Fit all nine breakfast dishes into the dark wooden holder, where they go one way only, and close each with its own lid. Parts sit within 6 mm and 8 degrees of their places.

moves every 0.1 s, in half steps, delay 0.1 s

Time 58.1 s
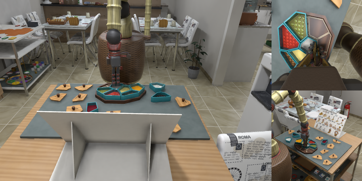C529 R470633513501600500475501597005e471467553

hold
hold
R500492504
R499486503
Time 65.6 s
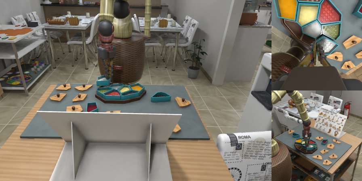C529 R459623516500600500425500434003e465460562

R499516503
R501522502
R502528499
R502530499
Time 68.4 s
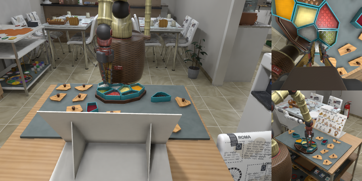C529 R458626509500600500435500424015e464464556

R466496406500440500500
R464498400500436500500
R463498398498434501500
R465498399498436501500
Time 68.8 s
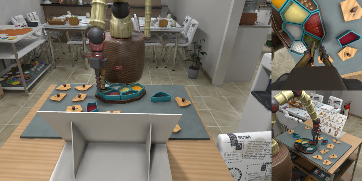C529 R450627486500600501477501403015e460470547

R468498411497444499500
R475502426497454499500
R480508446498464501500
R486514465498474501500
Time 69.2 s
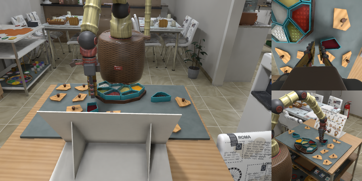C529 R444627468500600501516501401015e457479538

R493512479496484502500
R497508493
R500504500
Re494506483
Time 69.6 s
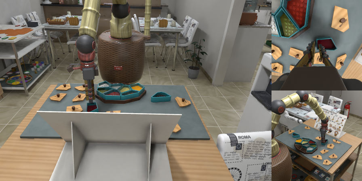C529 R443630464499600500525500403015e456483534

hold
hold
hold
hold
hold
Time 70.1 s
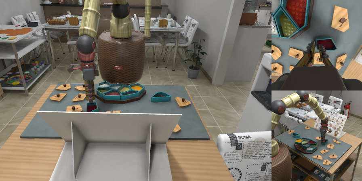C529 R443631464499600499525500403015e456483534

hold
R501496502
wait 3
R499502503
R499508503
R499516503501500497500
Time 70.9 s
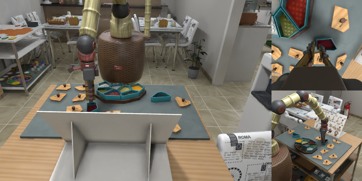C529 R443631464499600499525499403015e456483534

R501520502501498497485
R501516502500500500500
R501510502
hold
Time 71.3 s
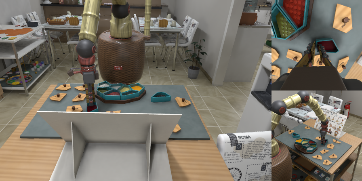C529 R443635464500600500525500403012e456486532

hold
hold
R499488503
R500478504
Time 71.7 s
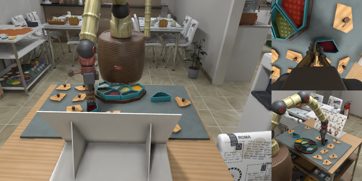C529 R443636464500600500525500403003e456486531

R505458511500506500500
R512444521500516500500
R519436533500526500500
R528442547500536500500
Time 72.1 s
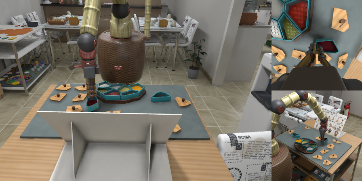C529 R445627467500600500518500402003e457481535

R537458562500548500500
R543474575502558499500
R548488581502564499500
R549494583502568499500
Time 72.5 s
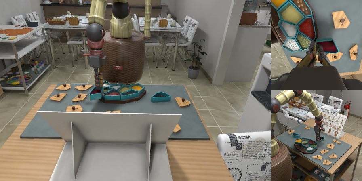C529 R451620479499600500487499401003e461470545

R550498587502570499500
R549496588499570498500
R549496588499568498500
R548496586502568499500
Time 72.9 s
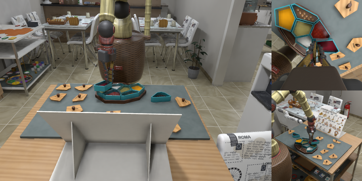C529 R463620498500600499436499423003e467463554

R548496581502566499500
R545496576501564497500
R538496569499554498500
R529496555500544500500
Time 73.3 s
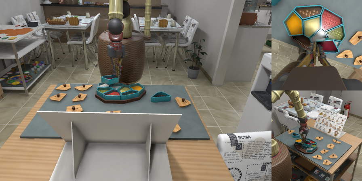C529 R473620515500600499408500461003e472458562

R520498539502532499500
R514502526502522499500
R506506513
R501508506500504500500
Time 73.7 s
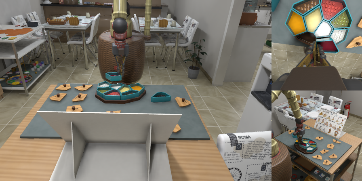C529 R478621522500600500402500481003e475456566

R497508503
R497506503
hold
hold
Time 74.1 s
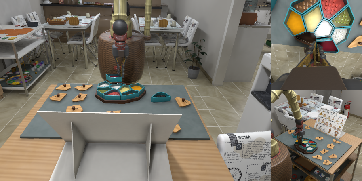C529 R478623523500600500402500482003e475458564

hold
R499500503
R499506503
R499514503
R498522501
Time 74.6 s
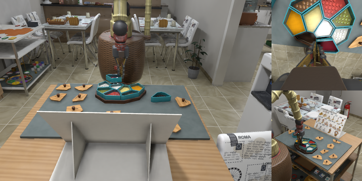C529 R478624523500600500402500482003e475458563

R499528498
R498530496497498499500
R498524501
R497516503
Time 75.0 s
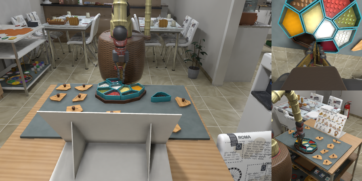C529 R478631522501600499402501481003e476463558

R497508503500502500500
R497504503
hold
hold
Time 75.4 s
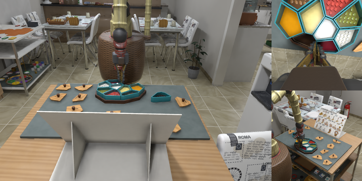C529 R478633522501600499402501482003e476465556

R497500503500500500510
R497500503500500500509
hold
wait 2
R498496501
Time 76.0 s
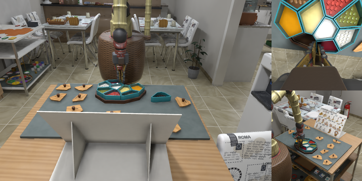C529 R478634522501600500402501482009e475465556

hold
hold
R499494503
R499486503
R498476501
